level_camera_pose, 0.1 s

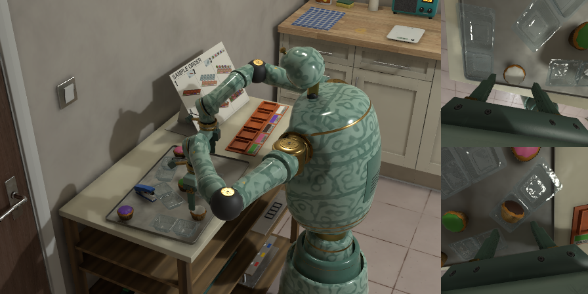R -56 1202 1885, 0 100 0, 36 0 93, 66. L -86 1196 1599, 0 100 0, 43 0 90, 76. Base. Camera 1275, 0 53 85, 100 1 0
R486800721500600500536500593066 L478799650500600500543500590076 B500500500

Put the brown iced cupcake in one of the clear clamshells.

R485800722500600500546500589066
